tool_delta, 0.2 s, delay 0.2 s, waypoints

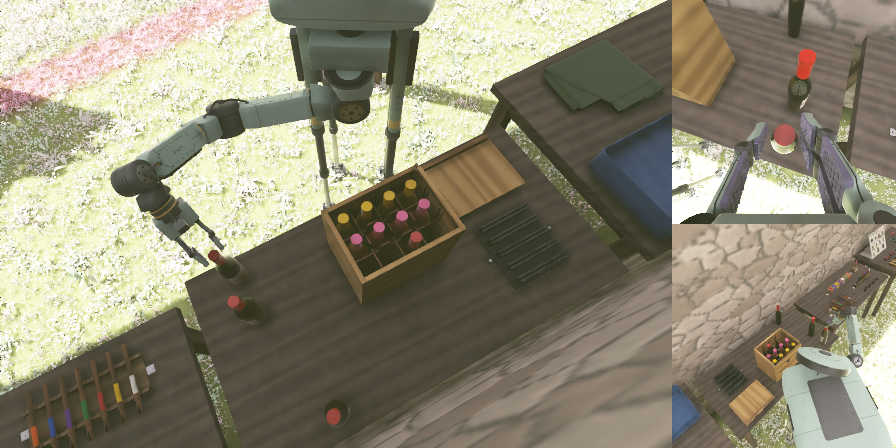R -375 862 299, 40 83 -39, -71 0 -71, 42. Base. Camera 1860, -6 92 39, 100 6 0

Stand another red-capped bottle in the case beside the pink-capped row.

R485500522500500500500 B500500500
